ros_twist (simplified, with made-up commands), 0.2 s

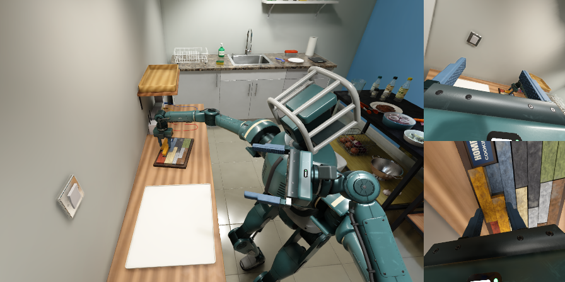R 409 -678 58, 0 -1 -100, -86 51 0, 47. L 353 131 537, 75 -66 -7, -59 -71 39, 110. Base. Camera 589 404 880, -34 -72 -60, -91 42 1

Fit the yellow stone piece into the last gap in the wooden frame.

right_twist: {linear: {x: -0.005, y: -0.001, z: -0.029}, angular: {x: 0.04, y: 0.00, z: 0.00}}
right_gripper: {position: 0.037}
left_twist: {linear: {x: 0.000, y: 0.000, z: 0.000}, angular: {x: 0.00, y: 0.00, z: 0.00}}
left_gripper: {position: 0.110}
cmd_vel: {linear: {x: 0.000, y: 0.000}, angular: {z: 0.00}}
